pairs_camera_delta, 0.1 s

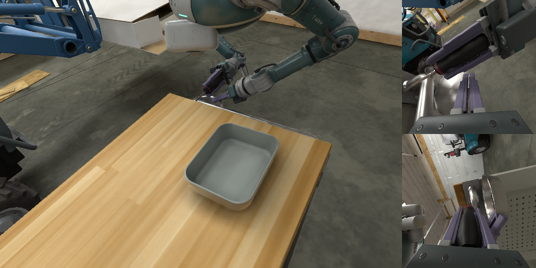R 26 -163 878, -56 63 -54, 38 77 51, 30. L 58 -132 922, -58 14 80, 76 -24 60, 4. Camera 1395, -14 -71 -69

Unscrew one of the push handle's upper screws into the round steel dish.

R: position x=-1 y=-1 z=-1 rotation rx=-16.7 ry=+19.7 rz=-16.9 grip=-30 | L: position x=+0 y=+0 z=+0 rotation rx=-0.1 ry=-0.2 rz=+0.2 grip=-4
